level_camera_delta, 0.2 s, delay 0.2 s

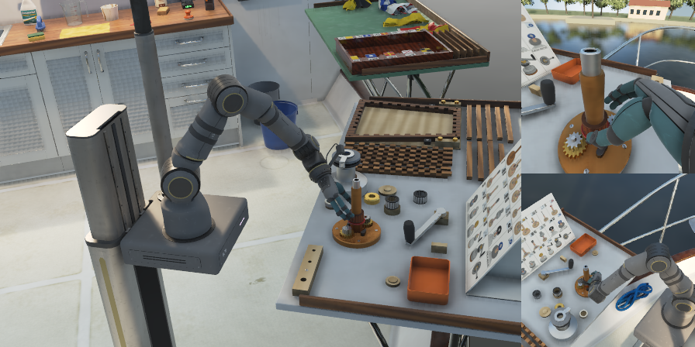R 177 919 1438, 65 74 -14, -21 0 -98, 52, tips 13 7 105, 18 72 105, 3 71 105. Base. Camera 1003, -4 48 88, 100 8 0

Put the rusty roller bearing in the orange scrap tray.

R513516496500500500494t500502499i500496500m500498500 B500500500
